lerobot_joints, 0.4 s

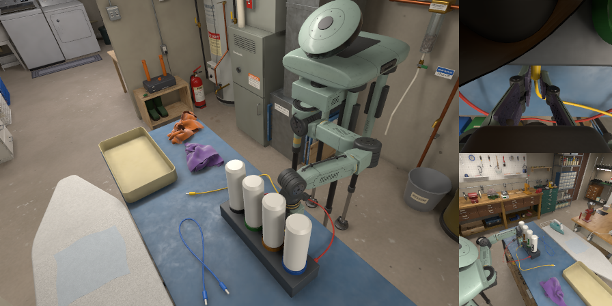R joints -83 100 81 93 -101 -99 -10, 658 303 41, -1 0 -100, -4 -100 0, 13. Torso joints 604. Base. Camera 1137 697 922, -42 -65 -64, -79 61 -9
{"j1.pos": -82.6, "j2.pos": 100.1, "j3.pos": 81.3, "j4.pos": 93.4, "j5.pos": -101.0, "j6.pos": -98.5, "j7.pos": -10.1, "grip.pos": 11, "t1.pos": 603.5, "forward.pos": 0.0, "left.pos": 0.0, "turn_left.pos": 0.0}

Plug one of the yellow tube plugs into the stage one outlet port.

{"j1.pos": -80.6, "j2.pos": 99.9, "j3.pos": 81.5, "j4.pos": 91.2, "j5.pos": -100.3, "j6.pos": -98.3, "j7.pos": -9.8, "grip.pos": 0, "t1.pos": 603.6, "forward.pos": -0.1, "left.pos": 0.0, "turn_left.pos": 0.0}
